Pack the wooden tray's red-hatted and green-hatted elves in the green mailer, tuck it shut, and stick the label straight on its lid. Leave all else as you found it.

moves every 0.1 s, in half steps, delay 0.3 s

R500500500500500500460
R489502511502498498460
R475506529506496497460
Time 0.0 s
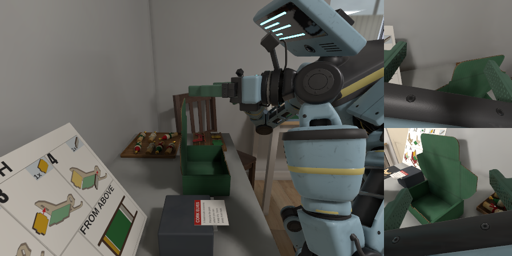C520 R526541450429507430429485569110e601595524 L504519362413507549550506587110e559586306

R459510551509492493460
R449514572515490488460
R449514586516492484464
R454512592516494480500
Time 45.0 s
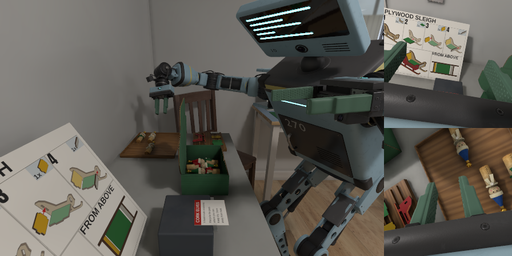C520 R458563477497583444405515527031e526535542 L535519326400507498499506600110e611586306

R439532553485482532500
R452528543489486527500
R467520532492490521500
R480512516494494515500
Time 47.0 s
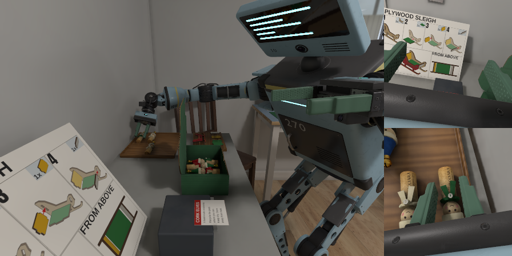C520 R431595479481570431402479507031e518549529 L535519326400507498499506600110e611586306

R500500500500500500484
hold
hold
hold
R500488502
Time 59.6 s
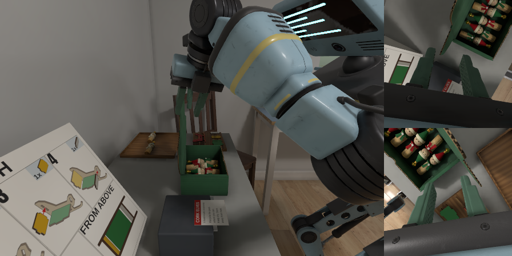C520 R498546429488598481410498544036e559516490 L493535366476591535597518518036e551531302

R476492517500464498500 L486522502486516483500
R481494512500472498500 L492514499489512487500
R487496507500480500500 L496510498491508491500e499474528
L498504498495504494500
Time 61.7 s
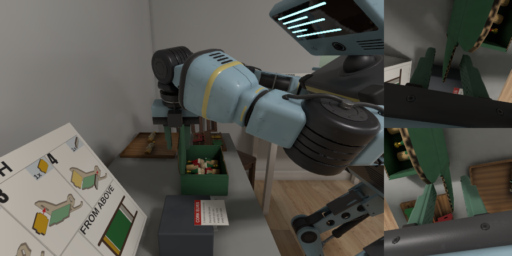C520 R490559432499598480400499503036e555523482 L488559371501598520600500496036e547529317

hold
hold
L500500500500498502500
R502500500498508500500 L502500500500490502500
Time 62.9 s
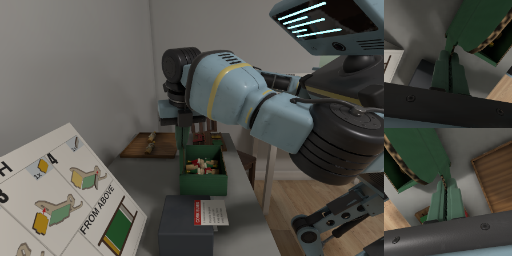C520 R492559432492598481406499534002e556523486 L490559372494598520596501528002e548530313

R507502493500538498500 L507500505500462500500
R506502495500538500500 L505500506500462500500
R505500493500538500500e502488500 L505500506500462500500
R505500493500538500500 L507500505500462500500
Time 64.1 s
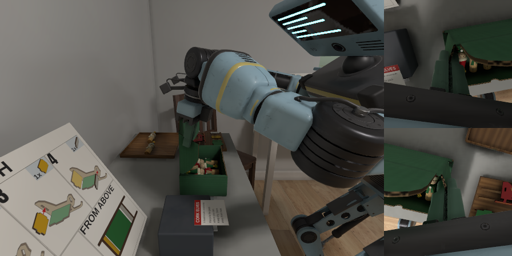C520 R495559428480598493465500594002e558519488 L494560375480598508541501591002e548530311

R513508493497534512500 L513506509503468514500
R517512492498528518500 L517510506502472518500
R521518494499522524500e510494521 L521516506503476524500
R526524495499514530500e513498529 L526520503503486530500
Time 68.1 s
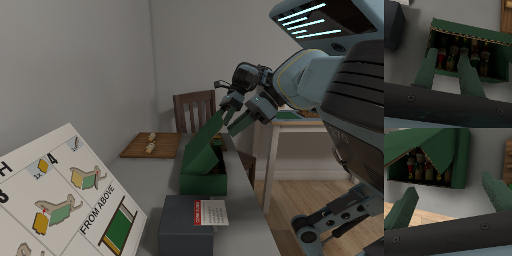C520 R522564434453576455474537589090e585525525 L525553386427569502507504600030e553511307

R461512514472482487500 L499476550500506484500
R452514507470482487500 L493478549500506484500
R444514500468484487500 L487480548500506484500e498490538
R435516493469484489500 L481482546500506484500
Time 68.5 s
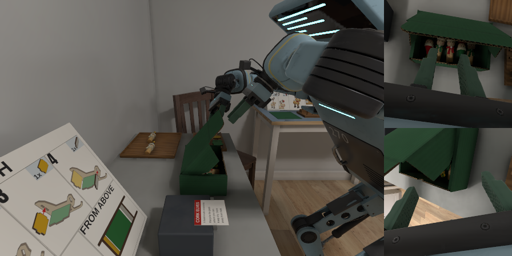C520 R516567439471570435468557575090e588532528 L527547396436577504512505599030e552508317

R430516483469484491500 L481482544502506486500
R426514468469486493500 L484486538503506488500
R427510456471488495500 L489488529501504490500
R443506454477490496500 L492490523501504492500
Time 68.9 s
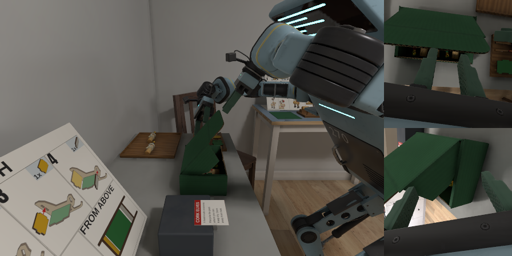C520 R503570439486554417466576555090e580542522 L524543407447585506517503599030e551506326

R461504460484494498500 L494492521501504494500
R479500476492498499500 L497496512500502496500
R495500492 L498498504
R500500500
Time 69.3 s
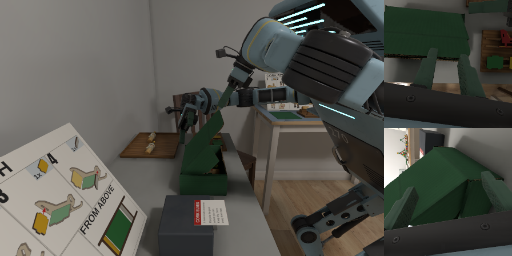C520 R489572430497536407465587535090e566551505 L521540413454588509520501598030e551506332

hold
hold
hold
R500506482500500502500 L500500500500500500470
R502512462501500506500 L500502500
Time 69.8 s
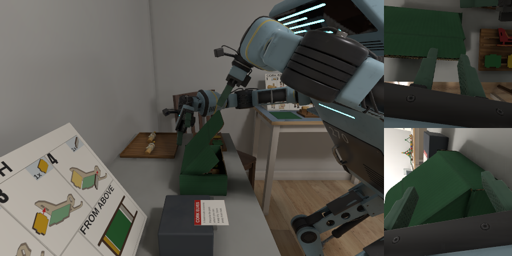C520 R488572428497534406465588533090e563553500 L521540415455589509521501598030e551506334

R506518443499500508500 L504514496503502506500
R509520439499500508500e495508488 L505526491505504512500
R513516448501500506500e499504494 L503528490503502512500
R514510466 L499524494503502508500
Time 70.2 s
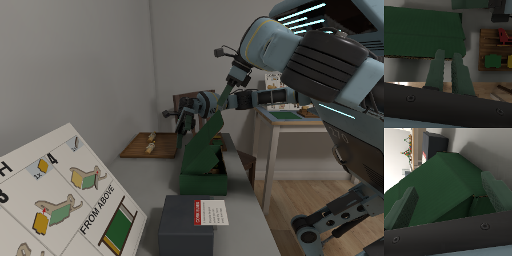C520 R488574422496534406462586533090e563554499 L521540415455589509521501598004e551506334

R510506485 L494520499500502504500
L490518499500500502500
hold
hold
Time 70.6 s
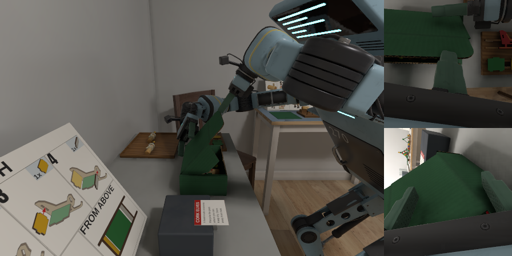C520 R491577412495534406459585533090e563555497 L521546413448585513523499597000e550509330

hold
L502522500500500500500
L512532501500500504500
R504500500500498502500 L514540500501500508500
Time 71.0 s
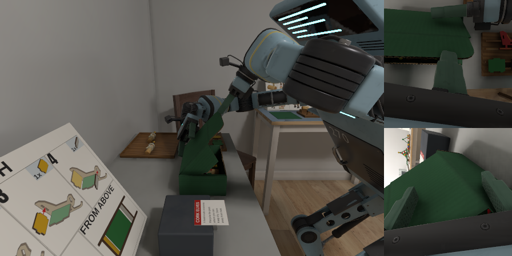C520 R491577412495534406459585533090e563556497 L521546413448584513523500597000e550510329

R506502499501498506500 L514544500503500512500
R508502499499496510500 L512548501503500514500
R510502499500492514500 L508552501504500518500
R512504499500492518500 L504558502504498520500e494518505
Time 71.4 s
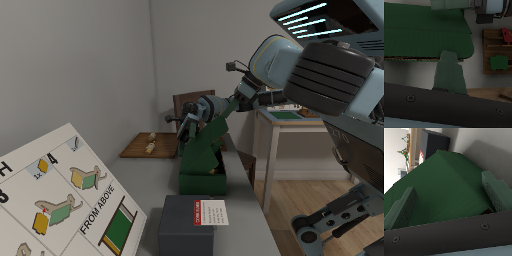C520 R491577412494535406456584533091e563556497 L526551413444582514523500597000e550511329

R514504498500492520500 L502562502504498518500
R514504498500492518500 L500558502503500514500
R512506499502492518500 L494554501503500512500
R510508499502492514500 L482546500503500512500
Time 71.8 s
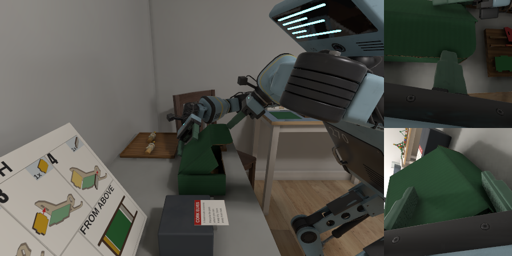C520 R492578412494534406444576531090e564557499 L529561412433573515523500597000e549514329

R510508499501494512500 L472534501503500514500
R508510499501494510500 L468522499502500514500
R508508501503494508500 L470514499501500510500
R506506501503496506500 L470512501
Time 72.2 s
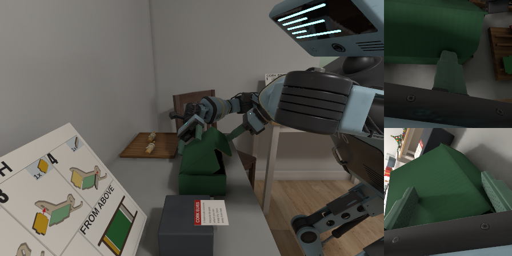C520 R493578412494533406434569529090e565558500 L528572413427566518523499597000e547520330

R506508501503496508500 L468510499500498504500
R506510501 L476504501e500498500
L488500499
hold
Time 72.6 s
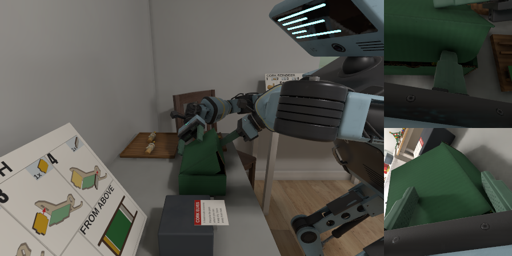C520 R494578412494533406430565528090e565559500 L523576413424562519523499597000e546524330

hold
R510512501503492510500 L494502499
R512514503504490520500 L492508499
R513516505505488524500 L496510498
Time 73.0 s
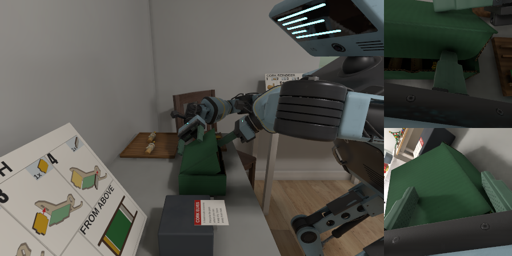C520 R494578412493533406429564528090e565559501 L521576413424562518523499597000e546524330

R513518505505488524500 L504508500
R513520505504490522500 L520500498
R511520505504492520500 L536488498
R509516505503492514500 L546472497
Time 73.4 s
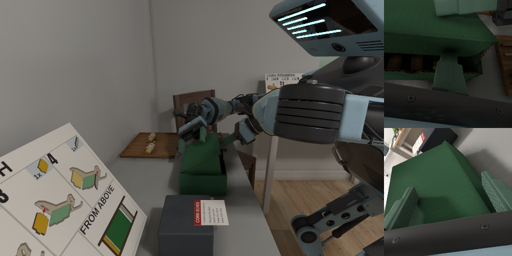C520 R495578412494533406420555524090e566560501 L522579413424562518523499597000e546525330

R504510504503494510500 L544462495e505472506
R502506502503496510500 L519466488508502501500e504480477
R504508500503496510500 L485474477518506500500e506494441
R502508500503496510500 L462474462526506499500
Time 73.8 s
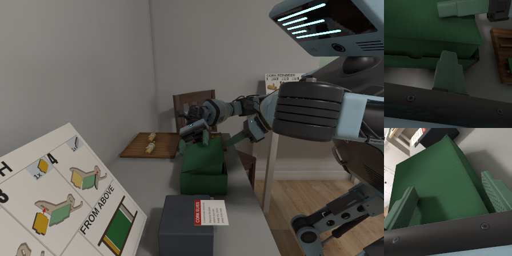C520 R497580413495533406413545521090e567562502 L530575412423562518523499597000e546524331

R502508502501496512500 L451466453534508500500
R504508504502494514500 L452468449538508500500
R504510502503494514500 L454470447536506500500
R502508502503496512500 L454472445536504500500e545530393
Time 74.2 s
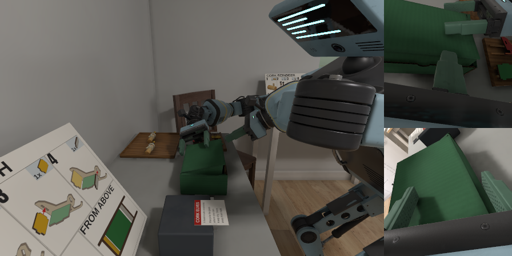C520 R497581413495533406410539519090e568563502 L526568406424558531526484595000e548522319

R502508502501496512500 L456474444538504498500e552528400
R502508502501496512500 L460474442538502498500e555532410
R502508502501496510500 L461478440538500496500e556534422
R502508504501496508500 L463478438538500496500e559532427
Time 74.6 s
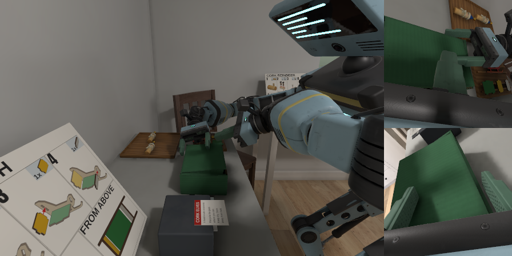C520 R498582413495534406406530516090e568564502 L516561394426546549530458586000e555529293

R502506504501496508500 L467480435538500494500e558528439
R502508502503498508500 L471484433537498492500e558526445
R500504502503498508500 L475484432535498492500e559530449
R500506502 L482490428535498492500e562540455
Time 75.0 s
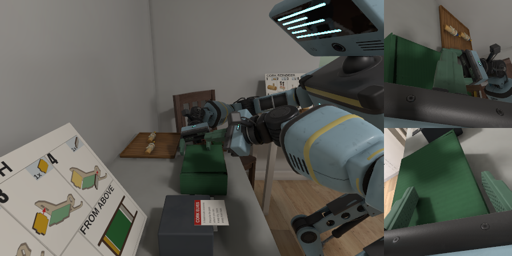C520 R499583413495533406404524514090e569565502 L507556381427533560528434570000e568536275

R500506502500498502500 L488494425537498490500e564546461
L493498420537496490500e568540462
R500506500502500502500 L503504417535496490500e573530464
L515510412535498488500e579516465
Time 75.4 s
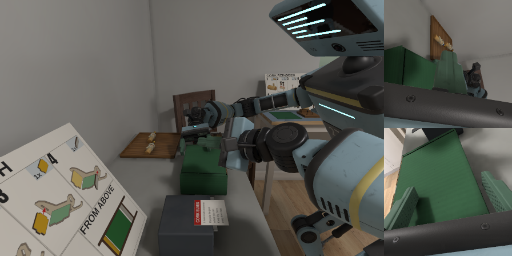C520 R499583414495534406403520512090e569565503 L503553365428520567522416549000e581543264

L524514405533500486500
R500502502 L534520402531500487500
L540524403527500487500
L542524405523502489500
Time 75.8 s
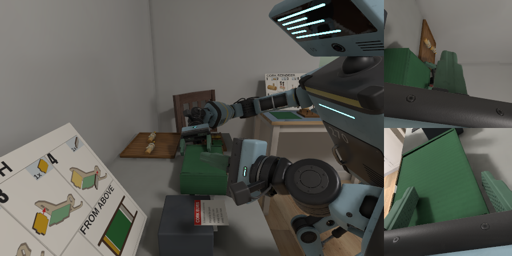C520 R499583413495534406403520512090e569565503 L504555346428509569512404525000e597549256

L540520409519502492500
R498502500 L534516428513504493500
L525512449510504495500
L511506473
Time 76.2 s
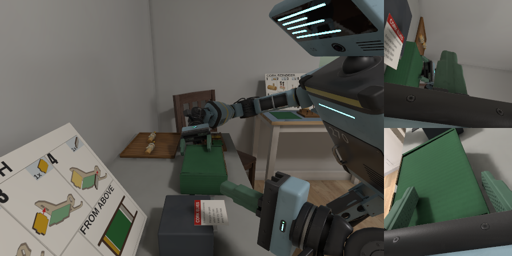C520 R499583414495534406403520512090e569565503 L513559324429501570503400505000e616541250

hold
L500502500
hold
L500504502500500498526
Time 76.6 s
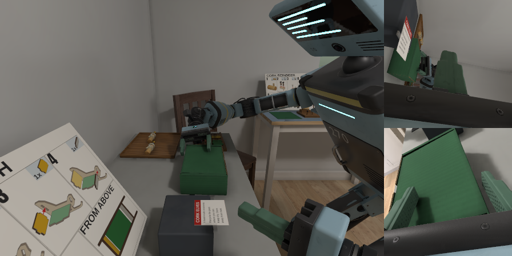C520 R499583414495534406403520512090e569565503 L517561315430499572500400499000e623534249

R500504500 L501524510
R500508500 L504548522
L507572531500502500500
L508584539
L497570543
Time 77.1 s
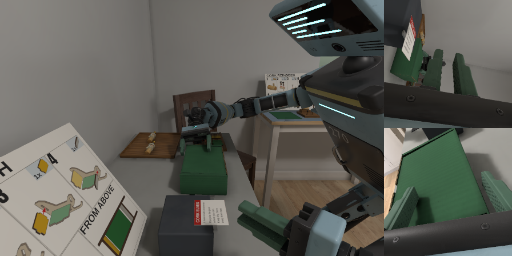C520 R499583414495534406403520512090e569565503 L518565316430500572499400500023e622535249

L480544542498500500500
L474522535
L475506529
L484500516
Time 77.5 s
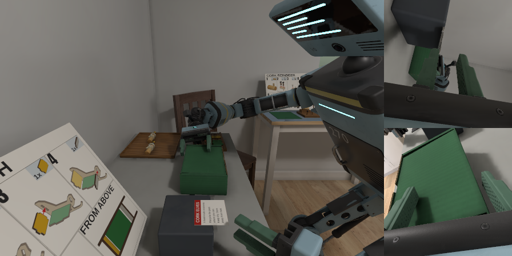C520 R499583414495534406403520512090e569566503 L518580325431500572500400500026e616544250

hold
L500502500
hold
R500502500 L500500500500500500474
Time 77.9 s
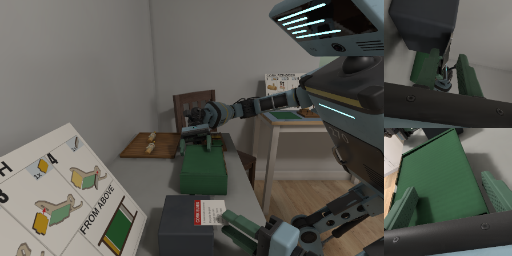C520 R499583414495534406403520512090e569566503 L514582330431500572500400500026e611551252

R498488502504502502500
R496472504506506501500 L498500500502500500500
R497464510514512502500
R498472514523516504500
R496476515519514504500e503450526
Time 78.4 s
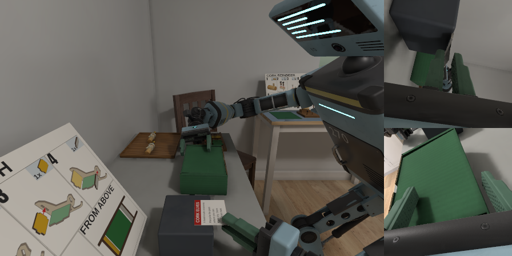C520 R499583414494535406403520513090e569565503 L514582330431500572500400500005e611551252

R497484510512510503500 L500498500
R499492506 L500492500500500496500
L502486500499500492500
L502480500501500492500
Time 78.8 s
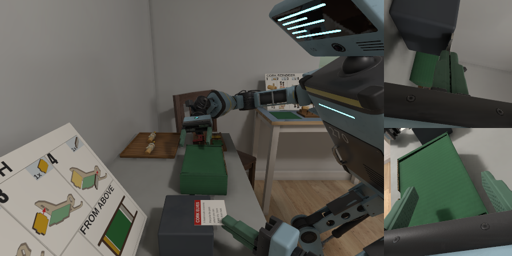C520 R498576416484546412404515525090e570555508 L514582330431500572500400500000e611551252

L502476500501500494500
L504476500
hold
hold
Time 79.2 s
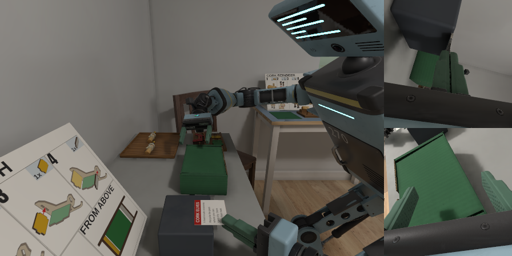C520 R497575417482548414405514528090e570553510 L514581330431506572493400501000e612549252

hold
hold
hold
R504500498506504501460 L498476504502500496500
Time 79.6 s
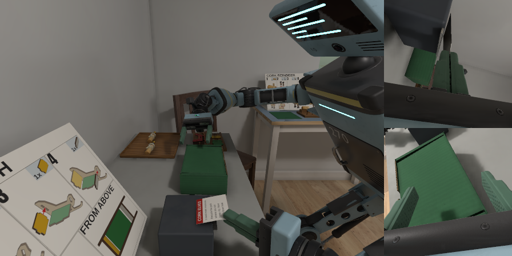C520 R498575417482548414405514527090e570553510 L514578330431505572493400500000e613547251

R508502495512508503460 L498456514503500492500
R512500495518512502460 L493458547504498483500
R515502494523516504460 L489474584505498471500
R515500494523516504460 L485484602503500468500
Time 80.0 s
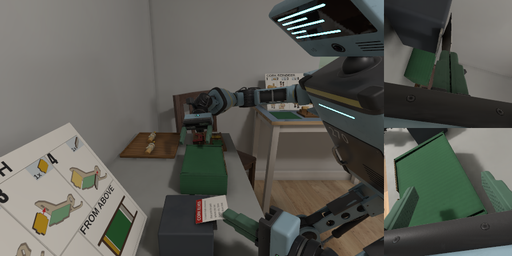C520 R498575417481549415405513529083e570552510 L514576330431506572491400500000e613547251

R515500494523516504460 L483490604501502468500e421540533
R512500495518512502500 L485490604500502466500e412534542
R508500497512508503500 L487490602498502464500e407526550
R504502500 L489490602496504464500e404518561
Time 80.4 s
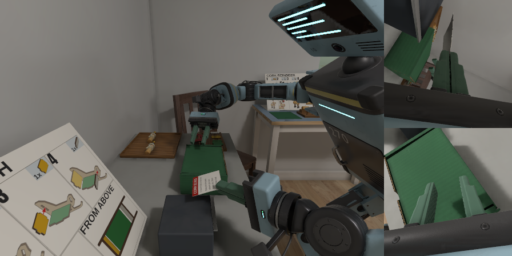C520 R501575415471561426409506540026e570543512 L512570346433516572473404497000e605551254

R502500500 L491492602496506464500e405508567
L493494601496504464500e406502577
L494496597496504464500e414498580
L496494577497502472500e435492567
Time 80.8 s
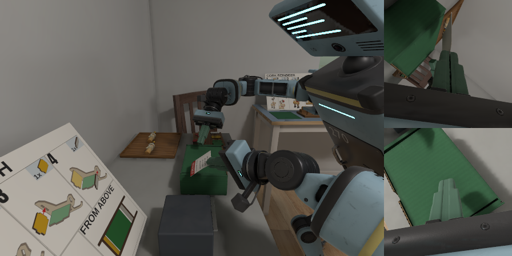C520 R503575415465567435412499547000e570538511 L509567369441534573449414499000e584557265

L498496553496502480500
L499498526
R500500500500502500500 L499498506500500498500
hold
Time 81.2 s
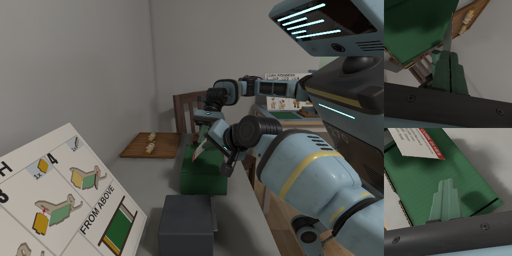C520 R503575415465567435412499547000e570538511 L508566389454550574429430503000e566557281

hold
L503520506
L507538511500502500500
L513540509
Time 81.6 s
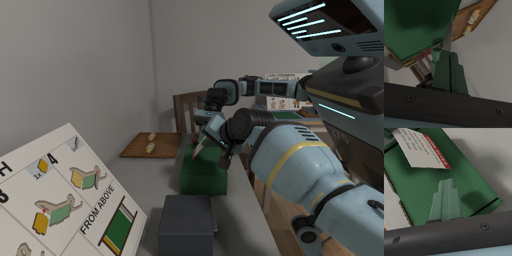C520 R503575415465567435412499547000e570538512 L507566393457552573426433504000e563556285

L518536502
L516534498
L512530499
L508526501
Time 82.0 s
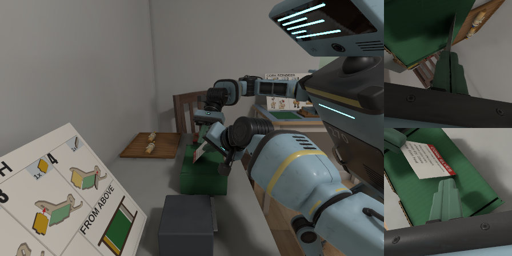C520 R503575415465567435412499547000e570538512 L509572394457552574426433505000e564560285

L506520499
L504512500
hold
hold
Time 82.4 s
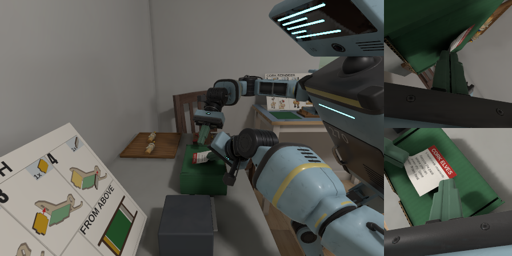C520 R503575415465567435412499547000e570538512 L512579394457552574426433505000e566564284

R493504477
R489508455
R486516441
R484522443498502498500
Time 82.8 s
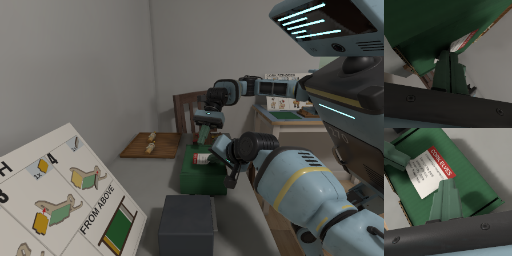C520 R503575415465567435412499547000e570538512 L512580394457552574426433505000e567565284

R490526465
R497524488e495504490
R500512498
hold
